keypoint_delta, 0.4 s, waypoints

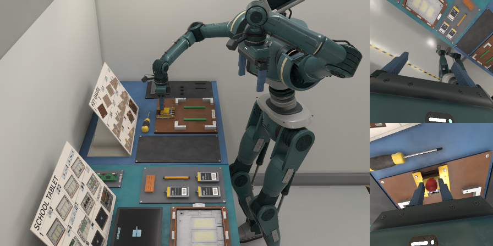R -117 1048 1844, 0 100 0, 2 0 100, 35. L 202 588 1192, 0 100 0, -34 0 94, 110. Base. Camera 1109, 0 53 85, 100 0 0

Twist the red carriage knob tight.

R500500501544499519456499478 L500500500 B500500500
